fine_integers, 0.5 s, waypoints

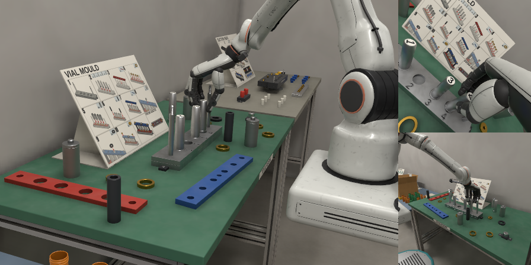R 597 -318 121, 6 -3 -100, 97 24 5, 16, tips 22 48 175, 30 83 177, 6 88 179, -18 81 172, -39 83 155. Base. Camera 31 1015 480, 38 -88 -30, -91 -41 5
59688,-31806,12122,18965,24203,152,1641,2178,4802,17532,2995,8331,17746,569,8816,17887,-1780,8064,17237,-3932,8343,15456,0,0,0

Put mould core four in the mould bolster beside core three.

59670,-31800,11332,19023,24255,107,177,2179,5305,17431,2995,8032,17645,569,8514,17782,-1781,8060,17240,-3928,8341,15458,-1,0,0
